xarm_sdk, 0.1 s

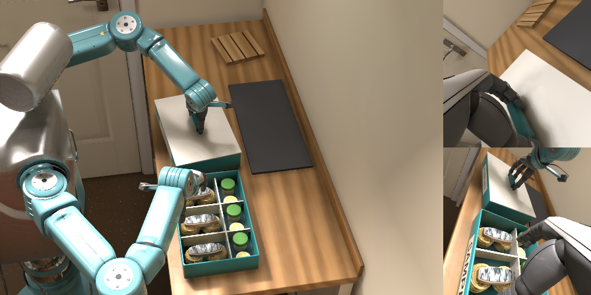R 414 -212 133, 0 0 -100, 63 77 0, 96, tips 15 -11 123, 21 105 125, 4 104 125. L 534 131 83, -2 0 -100, -8 -100 0, 58, tips 14 -6 124, 21 -69 124, 3 -89 125. Base. Camera 166 -1216 1386, 22 67 -71, 95 -31 0
right.set_servo_cartesian([414.5, -211.9, 132.9, -179.9, 0.2, 140.8])
right.set_gripper_position(850)
right.move_thumb(14.6, -10.8, 123.2)
right.move_index(21.0, 104.5, 124.6)
right.move_middle(4.3, 104.1, 125.4)
left.set_servo_cartesian([534.4, 130.5, 82.6, -179.8, 1.3, -4.4])
left.set_gripper_position(512)
left.move_thumb(14.0, -6.1, 124.3)
left.move_index(21.3, -68.9, 124.0)
left.move_middle(2.9, -89.0, 125.3)
base.move(0.0, 0.0, 0.0)

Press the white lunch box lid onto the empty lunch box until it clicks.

right.set_servo_cartesian([414.5, -211.7, 132.8, -179.9, 0.2, 140.8])
right.set_gripper_position(848)
right.move_index(21.0, 105.1, 124.0)
right.move_middle(4.3, 103.9, 125.4)
left.set_servo_cartesian([531.7, 131.9, 88.1, -179.8, 1.5, -4.2])
left.set_gripper_position(560)
left.move_thumb(14.5, -3.1, 124.3)
left.move_index(21.3, -77.5, 124.5)
left.move_middle(3.0, -94.5, 125.4)
base.move(-0.1, -0.1, 0.0)
